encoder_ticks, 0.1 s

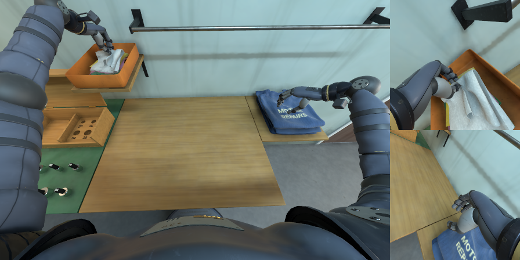R joints 22 56 3 84 -90 79 136, 536 -442 1022, 11 16 -98, 74 65 19, 37, tips 15 21 125, 21 72 126, 4 72 125, -12 73 122, -28 76 109. L joints 91 30 -62 33 72 -60 -9, 796 364 1170, 16 -2 -99, -98 13 -16, 1, tips 14 -42 122, 21 -58 125, 4 -59 125, -13 -55 122, -28 -56 110. Torso joints 751. Base. Head -3 54. Camera 123 -4 1452, 58 -3 -81, -5 -100 0
2301,2691,2080,3004,1026,2945,3592,37,15,21,125,21,72,126,4,72,125,-12,73,122,-28,76,109,3085,2391,1348,2424,2868,1365,1947,1,14,-42,122,21,-58,125,4,-59,125,-13,-55,122,-28,-56,110,751,0,0,2048,2016,2668

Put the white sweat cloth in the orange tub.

2301,2691,2080,3004,1026,2945,3592,37,15,20,125,21,72,125,4,72,125,-12,74,122,-28,76,109,3089,2384,1349,2408,2869,1366,1938,17,15,-29,124,21,-65,125,4,-65,125,-12,-64,121,-29,-66,110,751,0,0,2048,2017,2668
